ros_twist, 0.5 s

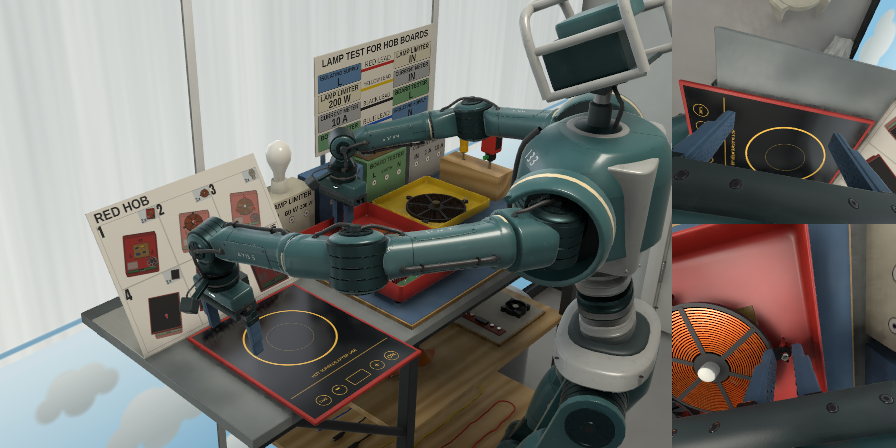R 599 -228 63, -1 -1 -100, 94 -33 0, 20. L 558 340 122, -6 -17 -98, 94 -35 0, 110. Base. Camera -119 1390 986, 37 -81 -46, -91 -41 0

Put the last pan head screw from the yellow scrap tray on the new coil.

right_twist: {linear: {x: -0.040, y: -0.064, z: 0.072}, angular: {x: 0.00, y: 0.00, z: 0.00}}
right_gripper: {position: 0.020}
left_twist: {linear: {x: 0.000, y: 0.000, z: 0.000}, angular: {x: 0.00, y: 0.00, z: 0.00}}
left_gripper: {position: 0.110}
cmd_vel: {linear: {x: 0.000, y: 0.000}, angular: {z: 0.000}}
